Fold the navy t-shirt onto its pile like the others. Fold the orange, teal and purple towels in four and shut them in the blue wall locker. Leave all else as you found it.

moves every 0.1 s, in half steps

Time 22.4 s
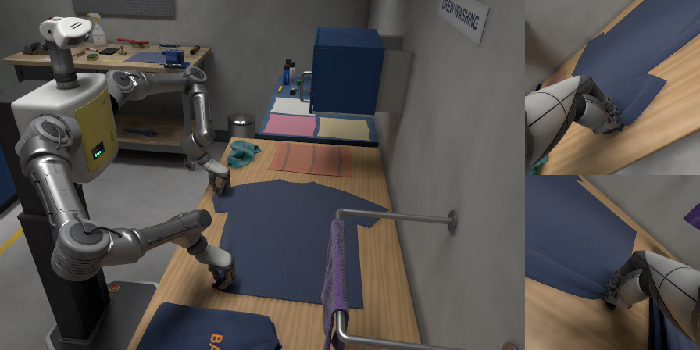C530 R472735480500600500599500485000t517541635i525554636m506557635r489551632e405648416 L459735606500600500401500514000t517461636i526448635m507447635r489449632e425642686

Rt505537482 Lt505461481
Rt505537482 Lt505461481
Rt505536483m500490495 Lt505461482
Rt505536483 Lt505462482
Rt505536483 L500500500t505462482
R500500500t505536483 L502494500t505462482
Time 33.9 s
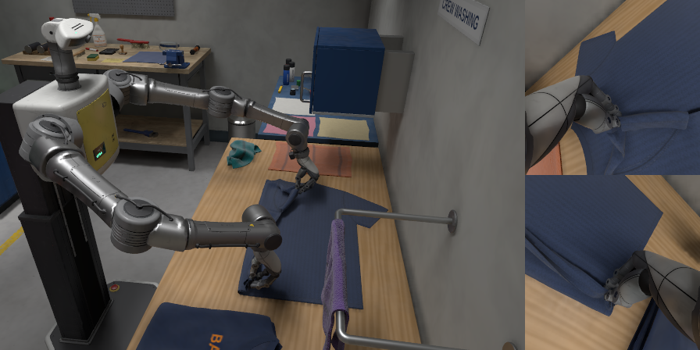C530 R497729476449586507585551487000t517542635i527555636m507556635r489551632e428646436 L541723594464593505408463513000t517460635i525447635m508447636r489449632e460644630

Rt505536482 L498504500499502496500t505462482
R500502502t505536482 L505514497499502489500t505462482
R500504500t505536482 L511520499498500485500t505462482
R500504500t505536482 L511524497496500483500t505462482
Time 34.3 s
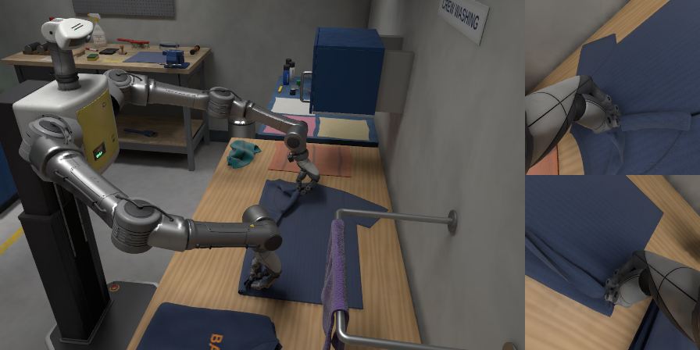C530 R498730476449586507585551487000t517542635i527555636m507556635r489551632e428647436 L543726594470595505406469514000t517460635i525447635m508447636r489449632e459646631

Rt505536482 L507518498498500485500t505462482
Rt505536482 Lt505462482
Rt505536482 L498496501499500498500t505462482
Rt505536482 Lt505462482
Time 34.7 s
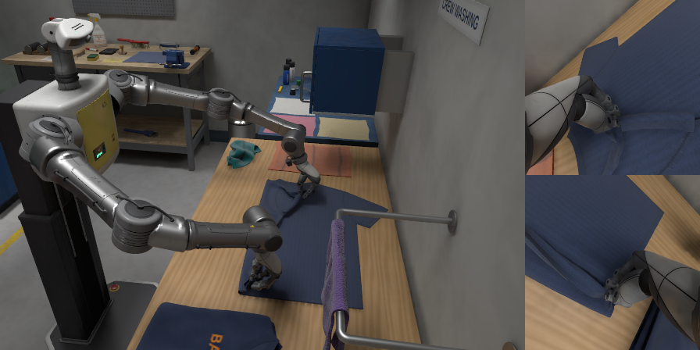C530 R498730476449586507585551487000t517542635i527555636m507556635r489551632e428647436 L545729593476597504404475514000t517460635i525447636m508447636r489449632e458647633

Rt505536482 Lt505462482
Rt505536482 Lt505462482
Rt505536482 Lt505462482
Rt505536482 Lt505462482
Rt505536482 Lt505462482
Rt505536482 Lt505462482
Rt505536482 Lt505462482
Rt505536482 L496498501t505462482
Rt505536482 Lt505462482
Rt505536482 Lt505462482
Rt504534483i493480491r500501500 L496496501t505463482i494520490m497511494
R500496502t502521490i496491495m499499497r500508501 L498496501t502476490i497509496m498502497r499492501
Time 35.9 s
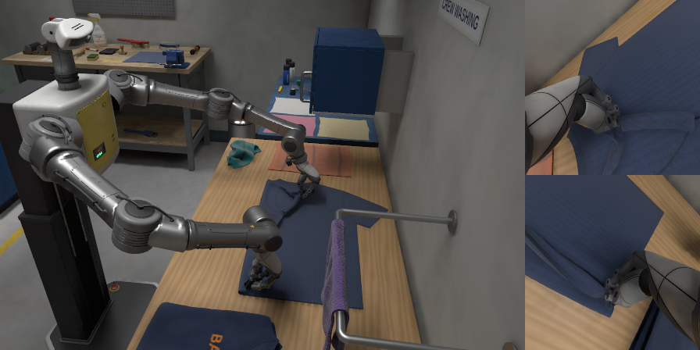C530 R498730476449586507585551487000t517543635i527555636m507556635r489551632e428647436 L545729593476597503404476515000t517460635i525447635m508447636r489449632e458647633

R502494500t499496498i499509500m500512500r500519501 L500494500t499501497i500489500m500485499r499477502
Rt497482500i499518500m500522501r500522500 L500494498t497518499i500481500m499477501r500478500
R502496500t496477500i500522499m500520501 L500494500t497521500i500479500m499481500
R502496500i499518499r500509499 L500494500i499482500m499486500r500492498
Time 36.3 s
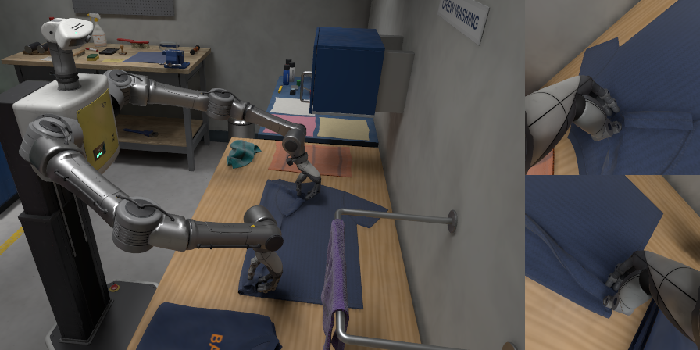C530 R499730476449586507585551487028t515529634i526571636m507576636r489573632e429647437 L545729593476597503404475514028t515472634i525429636m507427636r489426632e459647632

R502494500t499493500i499508500r500506499 L502494500t499506500i499491500m500494500r500494499
R502496500t500499500i499501500 L502496499t500501500i500497500m500497500
R502496500t500501500 L500496498t500499500
R502496500m500499500 L499494498i500501500
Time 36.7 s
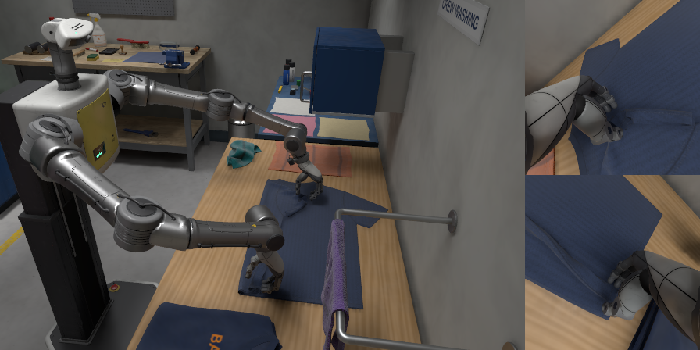C530 R499729476449586507585551487041t514522634i525579635m506579635r489579631e429647437 L547728593476597503404475515041t514478634i525421636m506421635r489421631e459648630

R502494500 L500492500
R501488502499500496500 L500488502500500498500
R501478502499500489500 L498480501500500494500
R503464505499500481500 L498468501498500491500
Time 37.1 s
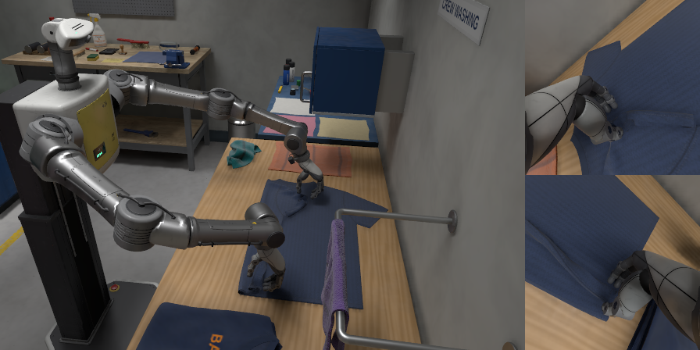C530 R501727476452588507587548487040t514522634i525579635m506578635r489579631e429645436 L547726593478597503404477514040t514477634i525421636m506421635r489420631e459646632

R502454507496500474500 L498456500499500489500
R504446509495500470500 L500450500497500487500
R506444510496500468500 L502448500498500485500
R505446512496500468500 L502448500498500485500
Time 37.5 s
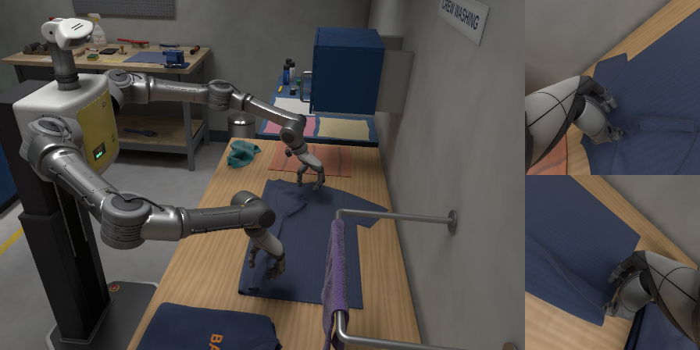C530 R503717478472596504595528486040t514522634i525579635m506578635r489579631e424638429 L549717593487599502402487515040t514477634i525421636m506421635r489420631e458640639

R503448511498500468500 L502448500498500485500
R504448509497500470500 L502450500497500487500
R504450509497500472500 L500454498499500489500
R502464507497500481500 L500466500498500491500
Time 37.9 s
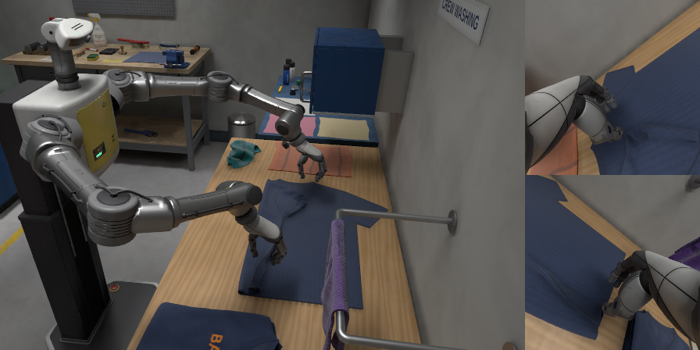C530 R505706480494600501599506485040t514522634i525579635m506578635r489579631e421632424 L550706593497600500401497515040t514477634i525421636m506421635r489420631e457633645

R501478504497500487500 L498478500500500494500
hold
L498496500
R498498500
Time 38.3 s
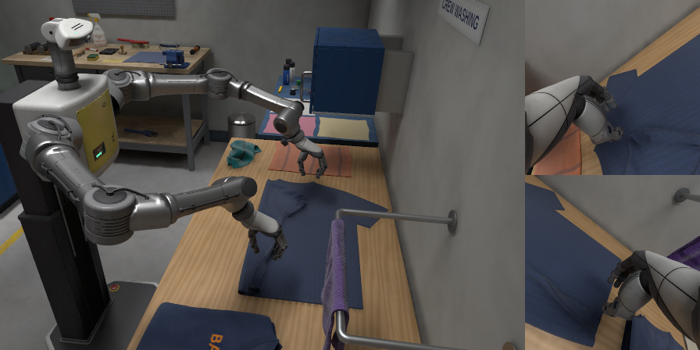C530 R506704480500600500599500485040t514522634i525579635m506578635r489579631e420631424 L550704593500600500401500515040t514477634i525421636m506421635r489420631e457631646

hold
R496498501t500498500i500503500m500503500r500503500 L494500500499502498500t500502500i500498500m500498500r500498500
R493506504499502496500t499494500i500506500m500507500r500507500 L486504499497504495500t499505500i500495500m500495500r500495500
R489514510499504489500t499491500i500509500m500510500r500509500 L477512494498506491500t499508500i500491500m500492500r500492500
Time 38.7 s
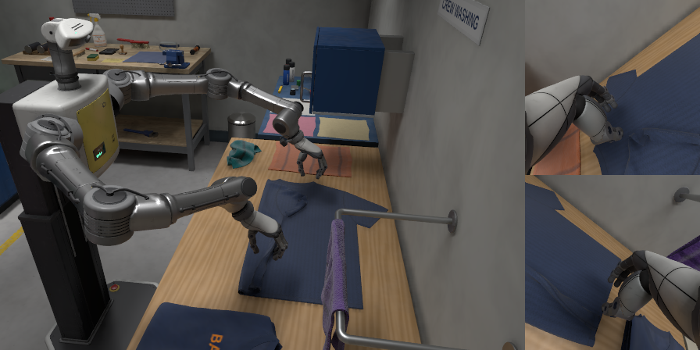C530 R506704480501600500599499485045t514520634i525582635m506581635r489582631e420631424 L549705592501600499401501516044t514479634i525419636m506419635r489418631e456632648

R482528516496506483500i500507500r500507500 L461526490497510481500t499508500i500492500m500492500r500492500
R477540519494510476500 L450540487494516474500r500495500
R476548521493512469500 L447550489491518471500
R481548518493512469500 L457550489490518473500
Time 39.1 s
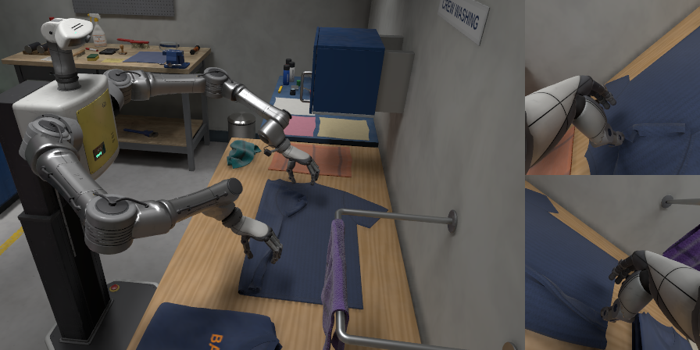C530 R502712484518598496596482478059t513514634i525588635m506589635r489589631e419638424 L541712590518598495405519526059t512486634i525412636m506411635r489411631e451635657

R489540512495508478500 L473540493493514480500
R493530504497506487500 L486528497497508489500
R495524505498504491500e507520514 L492524500498504491500
R495526513498502491500e543462534 L492524498498504491500
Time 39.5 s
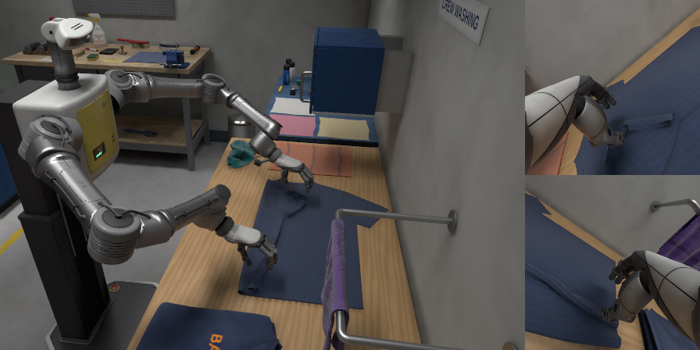C530 R501720485529595493592470474059t513513634i525588635m506589635r489589631e419646426 L538720589529595489410531531059t512487634i525412636m506411635r489411631e448643661

R495528505498502493500e578404561 L494526500498504493500
R497538495e587392582 L496542501499504496500
R500544492498502500500e575424589 L498550501
R499538496e553460575 L498540500
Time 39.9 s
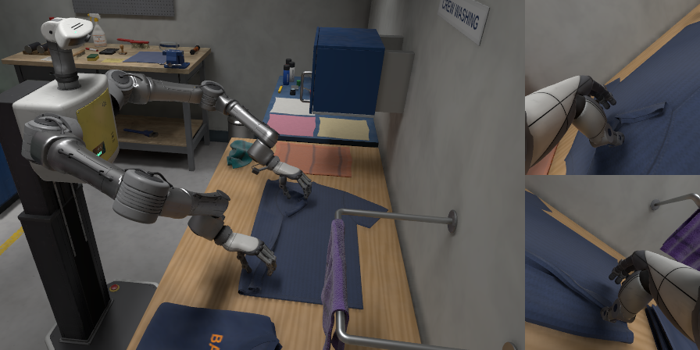C530 R501728486533594492590466474059t513513634i525588635m506589635r489589631e435628440 L538728589532594488412534534059t512487634i525412636m506411635r489411631e446650660

R499522498e531482549 L496522499
R497508497e516492527 L495508497
hold
hold
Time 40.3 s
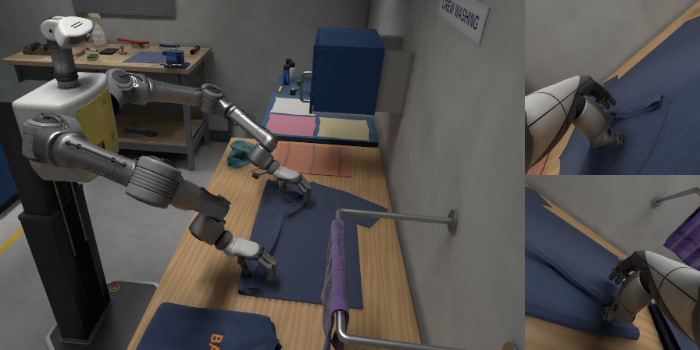C530 R501731485533594491590466474059t513513634i525588635m506589635r489589631e439625447 L538732588532594488412534534059t512487634i525412636m506411635r489411631e446652659

hold
R498500500
Rt500499500
R496500499 L498498500t500501500
hold
L499498498
Rt500499501
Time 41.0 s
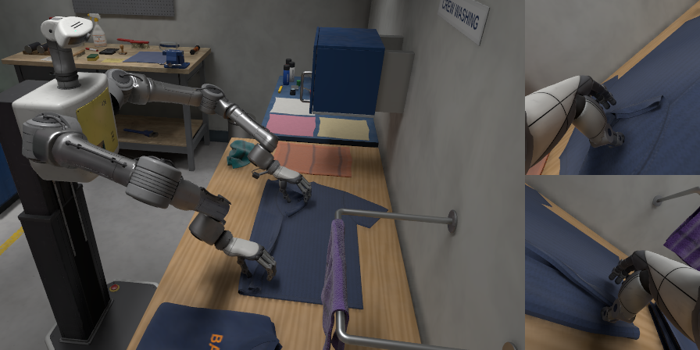C530 R501732485532594491590466474059t513513634i525588635m506589635r489589631e439625447 L538732588532594488412534534060t512487634i525412636m506411635r489411631e446652659

hold
hold
R501500496t500498500 L500498498500498500500
R508500494 L507498496
R515502489 L516500492500498502500
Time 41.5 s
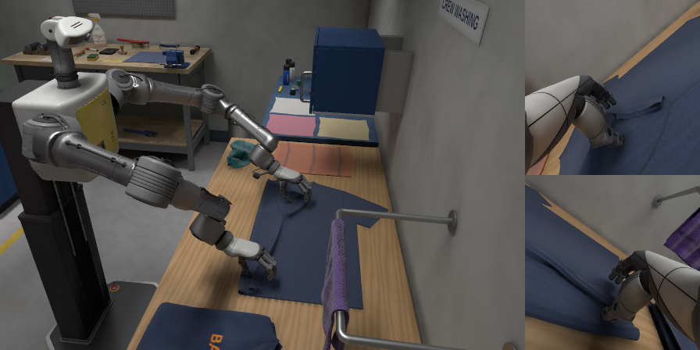C530 R502732485532594491591467474060t512513634i525588635m506589635r489589631e439625447 L539732588532594488412534533060t512488634i525412636m506411635r489411631e446652658

R520502486500500500500 L523502489501496504500
R524502485501500502500 L528502486503494505500t500499499
R529504483501500502500 L531502485501494504500
R532504481500500502500 L533502484501494504500
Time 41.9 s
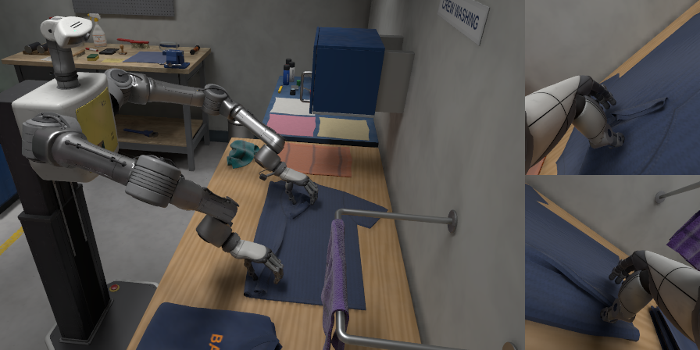C530 R507732482530595492591468473060t512512634i525588635m506589635r489589631e439624447 L545732586528595490409530530060t512488633i525412636m506411635r489411631e451650650

R529504483500500502500t500501499 L533502485501494504500t500499500
R529504483 L530502487501492504500
R527504484502500500500 L528502488501494502500
R526502486501500502500t500501500 L526504488503494503500t500498501
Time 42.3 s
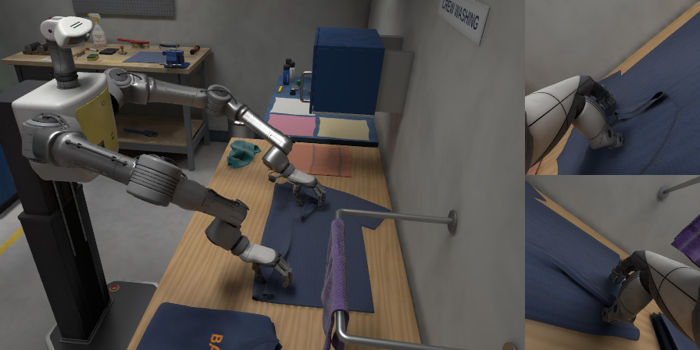C530 R513732479528596492592471473060t512513633i525588635m506589635r489589631e439624448 L552733583525596492407526526060t512488633i525412636m506411635r489411631e456647640

R526502488 L525502490503494505500
R526502488500500502500t500501501 L525502490501494504500
R521502489 L525500490501494502500
R521502489500500500500 L523500491501494502500
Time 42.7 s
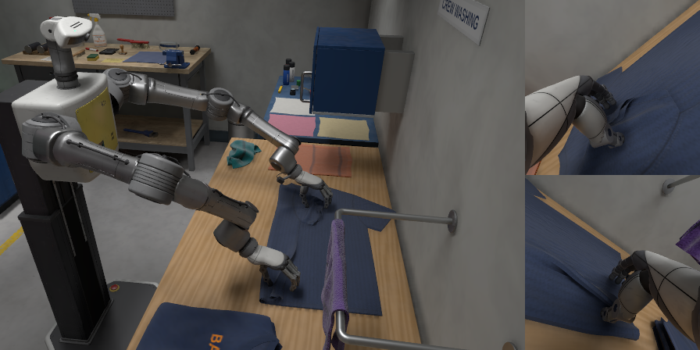C530 R519733476526596492592473473059t512513634i525588635m506589635r489589631e440624449 L558733581521598495405522522060t512488634i525412636m506411635r489411631e458648630

R519502490502500500500 L518502492501494502500
R519502490500498502500 L516500494501494502500t500498500
R516502492500498502500 L514500493501494502500
R516502494500500502500e509504521 L514500493501494504500
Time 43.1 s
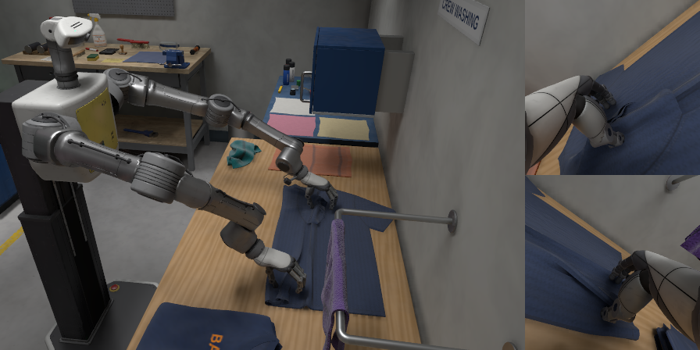C530 R523733474524597493593476473059t512513634i525588635m506589635r489589631e441624450 L562733579518598497403519518060t512487634i525412636m506411635r489411631e459651622

R515500498501500502500 L511498497501494504500
R513498497501500504500 L511494499
R513492497501500504500 L509488498500498500500
R513484499503500505500 L505484497
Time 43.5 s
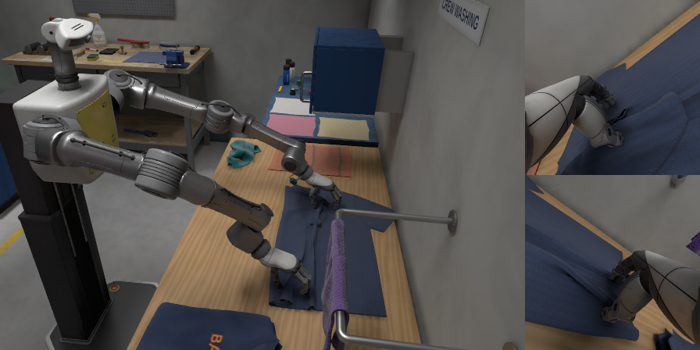C530 R526733474520598494594479472059t512513634i525588635m506589635r489589631e442623453 L566733579515599497402516515059t513486634i525412636m506411635r489411631e459654616

R511476499502500507500 L502474499500500500500
R509472498502500507500 L500466500501500502500t500501500
R508468500502500507500 L500464500
R507466498502500509500t500499500 L500462498500500502500
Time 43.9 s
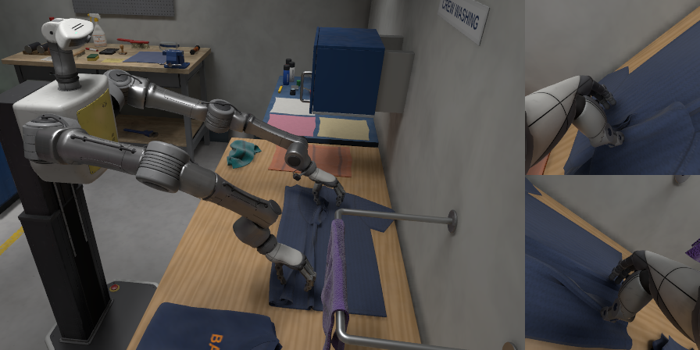C530 R528727473515599496595485472059t512514634i525588635m506589635r489589631e443618455 L568727578514599498402514515059t513486634i525412636m506411635r489411631e460652614

R506464500502500509500 L500460500500500502500
R504466499502500507500 L498462500
R502470500501500504500 L496466501501500502500
R500478500501500504500 L494476500
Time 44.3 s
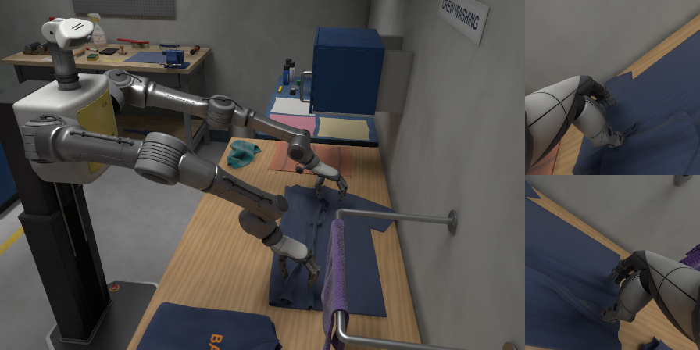C530 R530721473510600497595490472059t512513634i525588635m506589635r489589631e442613455 L569721578512599498402512515059t512487634i525412636m506411635r489411631e461648615

R500486500 L494482499
hold
hold
hold
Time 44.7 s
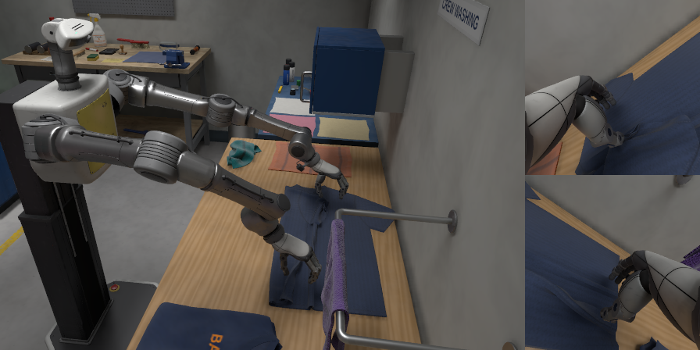C530 R530719473508600498596491472059t512513634i525588635m506589635r489589631e442613455 L569719578512599498402512515059t512487634i525412636m506411635r489411631e461647614

hold
hold
R493496502 L491494502
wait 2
L491496502
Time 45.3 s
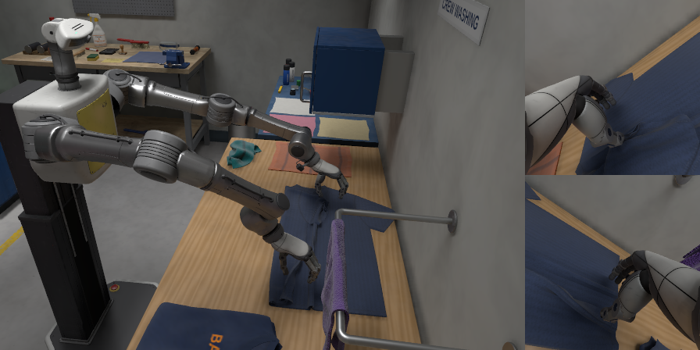C530 R530719473508600498596491472059t512513634i525588635m506589635r489589631e442612454 L569719578512599498402512515059t512487634i525412636m506411635r489411631e461647615

hold
Rt500501500i500498500m500498500r500498500 Lt500498500i500501500m500502500r500502500
R493498502500498500500t501505500i500495500m500495500r500495500 L488496505t501495500i500505500m500505500r500505500
R489498501 L483496510t501492500i500508500m500508500r500508500
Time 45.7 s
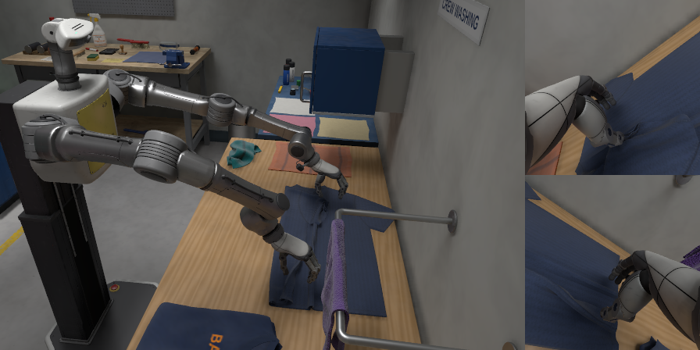C530 R530719473508600498596492472056t513514634i525586635m506587635r489587631e442612454 L569719579512599498402512515056t513485634i525413636m506413635r489413631e461646616

R484498500500498500500t501505500i500495500m500495500r500495500 L475494518500500502500t502490500i500510500m500510500r500510500
R477498500500496500500t501504500i500495500m500495500r500495500 L465494524t502490500i500506500m500510500r500510500
R471498501500496500500t501504500i500495500m500495500r500495500 L459496531499498504500t501497500i500506500m500505500r500505500
R469498499500494500500t501504500i500495500m500495500r500495500 L458498535501498504500t500497500i500505500m500504500r500504500e495478546
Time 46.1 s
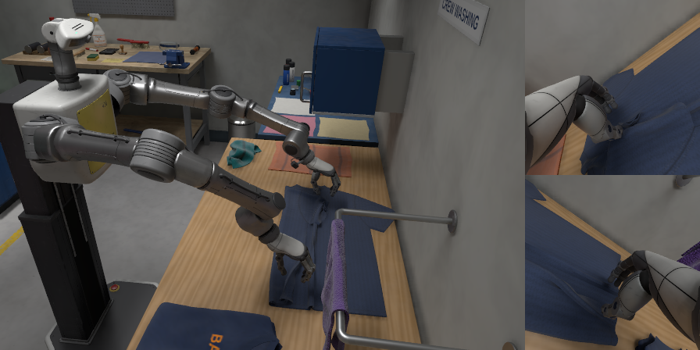C530 R526719473508600498596491475044t514520634i525580635m506580635r489581631e441610452 L563719583511599498402511514035t514474634i525423636m506425635r489424631e461642628

R471500499500494500500t501504500i500496500m500495500r500495500 L458498535501498504500i500503500m500501500e493480544
R474502498500496502500t501504500i500496500m500495500r500495500 L459498533501500504500t501491498i500505498m500503499r500501500e491486543
R474504498500496502500t501504500i500496500m500495500r500496500 L461500531500500506500t500498500i500501500m500501500e491490537
R475502500500494500500t501504500i500496500m500495500r500496500 L464498528
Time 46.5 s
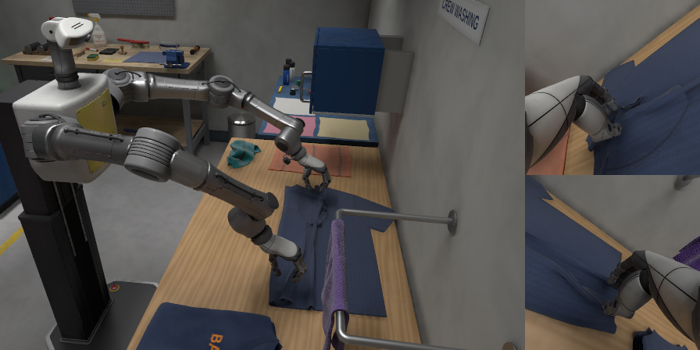C530 R521719473508600498597492478033t514525634i525575635m506574635r489574631e439608449 L555719591508600499401508514026t515469633i525428635m506427635r489426631e459636639

R477502500500494500500t501504500i500496500m500495500r500496500 L465500526501498504500i500498501
R480502499502494500500t501504500i500496500m500495500r500496500 L467502525501498504500
R480502499502494500500t501504500i500496500m500495500r500496500 L469502525500498506500
R482504499500494502500t501504500i500495500m500495500r500496500 L469504525
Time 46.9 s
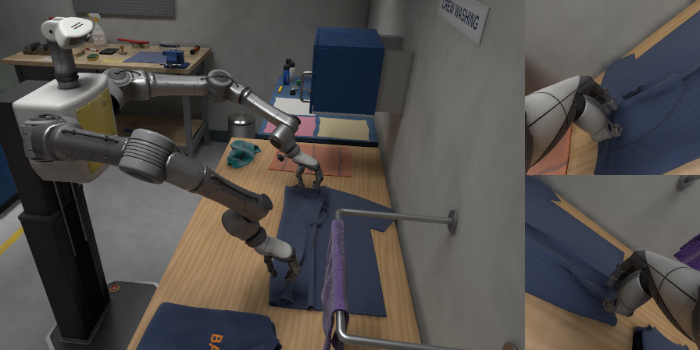C530 R517720473508600499598492483023t515530634i525570635m506568635r489570631e437608446 L549720596505600499401505513029t515472634i525426636m506427635r489426631e457633646

R484504500500496502500t501504500i500495500m500495500r500496500 L470504521501498504500
R486504499500496500500t501504500i500495500m500495500r500496500 L472504520
R488504499500494500500t501504500i500495500m500495500r500496500 L475502518499498504500
R490506500500494500500t501504500i500495500m500495500r500496500 L475504516501500504500
